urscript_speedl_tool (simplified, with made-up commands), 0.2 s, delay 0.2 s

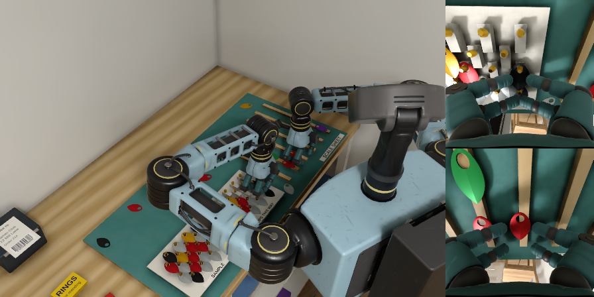R 223 1016 1010, 8 99 -6, 59 0 81, 32, tips 19 -24 109, 19 24 109, -19 24 109, -19 -24 109. L 90 997 875, 2 100 -2, 58 0 81, 16, tips 19 16 109, 19 -17 108, -19 -6 108, -19 6 108. Base. Camera 1023, -1 69 72, 100 2 0

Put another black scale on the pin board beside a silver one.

right: speedl(in_tool([-0.002, 0.004, -0.001, 0.00, 0.00, 0.00]), a=5)
right: rq_move(183)
right: set_thumb([0.000, 0.000, 0.000])
right: set_index([0.000, 0.000, 0.000])
right: set_middle([0.000, 0.000, 0.000])
right: set_ring([0.000, 0.000, 0.000])
left: speedl(in_tool([-0.002, 0.003, 0.001, 0.00, 0.00, 0.00]), a=5)
left: rq_move(252)
left: set_thumb([0.000, 0.000, 0.000])
left: set_index([0.000, 0.000, 0.000])
left: set_middle([0.000, 0.000, 0.000])
left: set_ring([0.000, 0.000, 0.000])
set_base([0.000, 0.000, 0.00])
